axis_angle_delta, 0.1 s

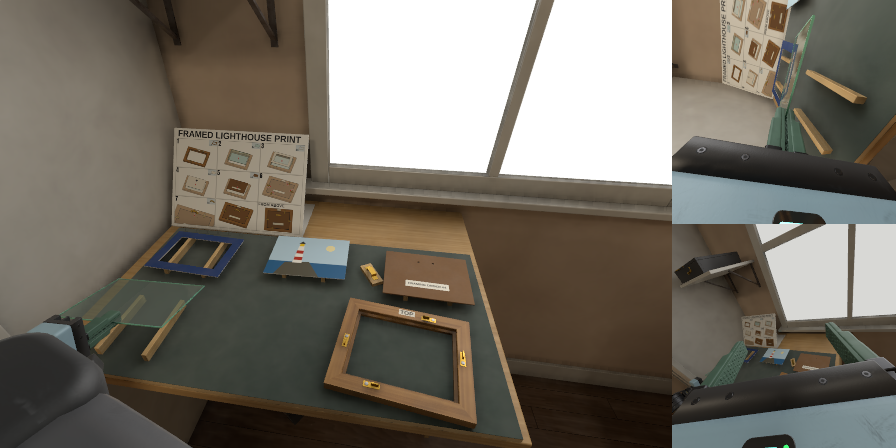R 437 -133 519, 71 69 -11, 69 -72 -7, 110. L 283 572 113, 90 32 -30, -28 -10 -95, 1. Base. Head 26 35. Camera 119 39 589, 74 36 -57, 44 -90 0

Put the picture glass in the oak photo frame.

right position: 0.0 0.0 0.0
left position: 2.0 -2.8 1.4; rotation: 0.19 -0.06 -0.98 1.9; gripper: 0.0
base: 0.0 0.0 0.0
